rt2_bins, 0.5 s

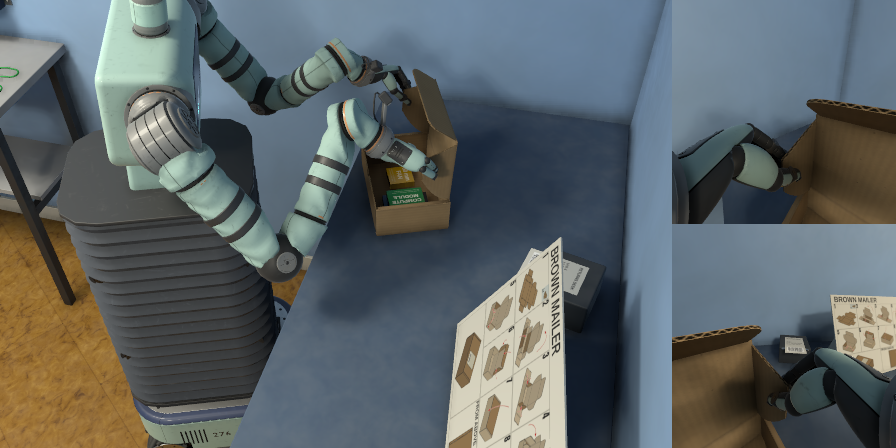R 535 -153 175, 54 35 -76, 55 -83 0, 1, tips 15 32 105, 15 48 106, 5 45 104. L 532 85 174, 54 -34 -77, -54 -84 0, 1, tips 16 -33 105, 17 -48 106, 3 -44 105. Base. Camera 276 -1290 1173, 4 71 -70, 99 -10 -4

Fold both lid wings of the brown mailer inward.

0 133 111 128 128 129 163 143 126 112 128 128 144 128 127 141 129 133 145 129 128 127 92 141 126 144 128 129 112 128 128 113 128 128 128 128
